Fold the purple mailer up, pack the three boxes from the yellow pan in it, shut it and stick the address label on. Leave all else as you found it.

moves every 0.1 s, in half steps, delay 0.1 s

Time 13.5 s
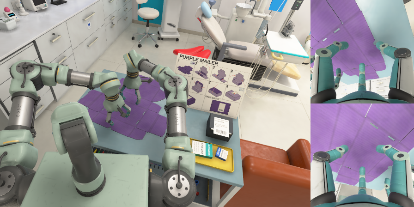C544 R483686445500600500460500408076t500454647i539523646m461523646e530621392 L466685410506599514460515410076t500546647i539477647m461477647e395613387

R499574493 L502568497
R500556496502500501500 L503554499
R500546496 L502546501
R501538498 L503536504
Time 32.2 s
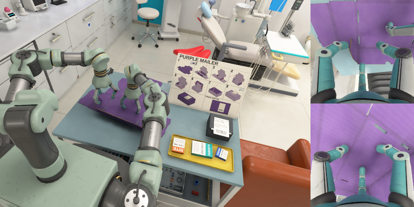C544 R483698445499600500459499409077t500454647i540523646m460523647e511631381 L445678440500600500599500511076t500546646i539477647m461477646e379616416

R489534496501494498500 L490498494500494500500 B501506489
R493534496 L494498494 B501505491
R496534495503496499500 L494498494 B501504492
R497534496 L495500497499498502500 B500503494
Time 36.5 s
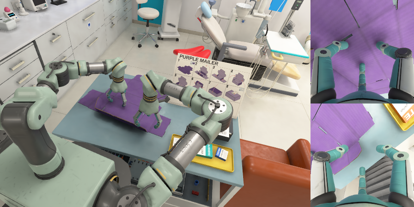C544 R505676397500600500493500400077t500454647i540523647m460524647e558610351 L462698457500600500540500591076t500546646i540477646m461477646e401632422

hold
L497524498500500500500m498500501
Lm498500502
Li499501502
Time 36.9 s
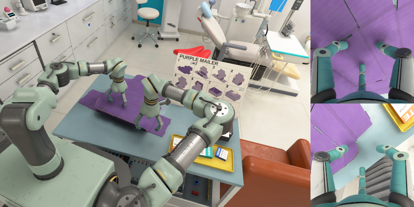C544 R506678397500600500494500400077t500454647i540523647m460524647e558611351 L463699457500600500540500592076t500546646i540476646m461477646e402632422

Lm497500502
hold
R499498502 Lt500500501m497500502
R500498504
Li499501502
Lm496500502
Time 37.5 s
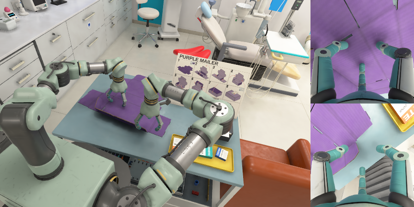C544 R506678397500600500493500400077t500454647i540523647m460524647e558611351 L462698457500600500540500592076t500546647i540477646m461477646e402632422

hold
hold
R497542505501500498500 Lt500501500
R499580511 Lm495500501
R503590523 Li499501501
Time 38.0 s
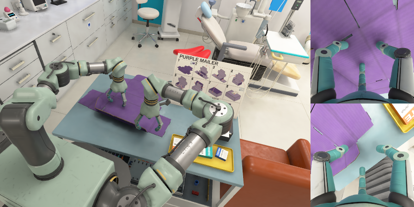C544 R506684398500600500494500400077t500454647i540523647m460524647e558615353 L462698457500600500540500591076t500546647i540477647m461477647e402632422

R512564536500502500500
R519532545 Lt500500499m495499501
R521514544502506501500
R522500542502510501500
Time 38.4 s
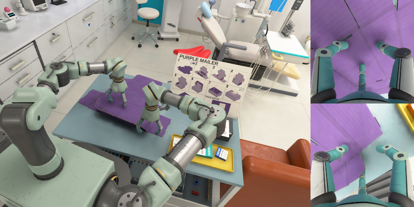C544 R509693405500600500492500400077t500454647i540523647m460524647e556620356 L462698457500600499540501592076t500546646i539477646m461477646e402632422

R520498539500516500500
R516498532500522500500m501499500 Lm495499502
R515500527501528498500m501498500 Li500501502
R512500523501532498500
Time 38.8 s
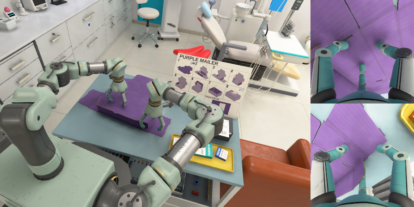C544 R512693411500600500480500402077t500454647i540523647m460525646e555621357 L462698457500600499540501592076t500546646i539477646m461477646e402632422

R510500519501534498500m501497500 Lm494499502
R504500518500534500500 Li501501501
R498498515500534500500m501496500
R495498513500534500500
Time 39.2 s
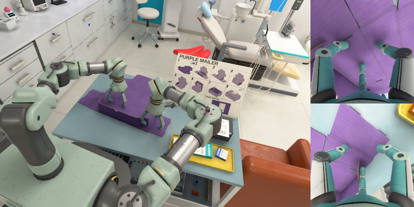C544 R513693414500600500460500409077t500454647i540523647m461524647e554622359 L462698457500600499540501592076t500546646i540477647m461477647e402632422

R493498512500534500500
R490498510500534500500
R486498508500534500500m499498500
R483500506500534500500m498499500
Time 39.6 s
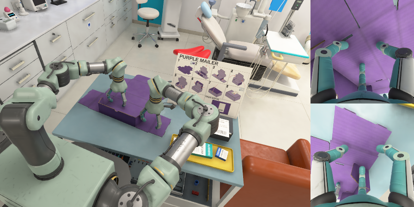C544 R511692416500600500441500419075t500454647i540523647m462522647e552623360 L462698457500600499540501592076t500546646i540477646m461477647e402632422

R482500504500534500500 Lm493498501
R482500504500534500500m498500500
R482500504500534500500m498501500
R477500503500532500500
